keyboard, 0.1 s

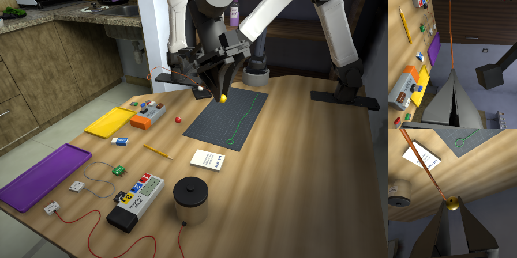R 49 261 468, 31 85 -43, 79 1 61, 19. L -31 255 586, -68 13 -73, -25 -97 5, 0. Camera 411, -3 60 80, 100 4 0

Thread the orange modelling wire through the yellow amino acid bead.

R> x4 L> d3
